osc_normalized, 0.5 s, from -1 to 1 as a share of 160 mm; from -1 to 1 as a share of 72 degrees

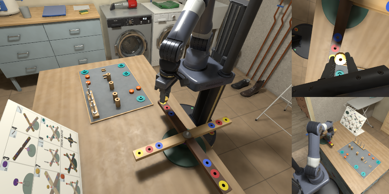R 430 306 155, 0 -1 -100, 82 57 0, 29. Base. Camera 696 766 636, -27 -69 -67, -94 34 2

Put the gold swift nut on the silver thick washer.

[-0.126, 0.704, 0.123, -0.002, 0.001, 0.272, 1.00, 0.000, 0.000, 0.000]
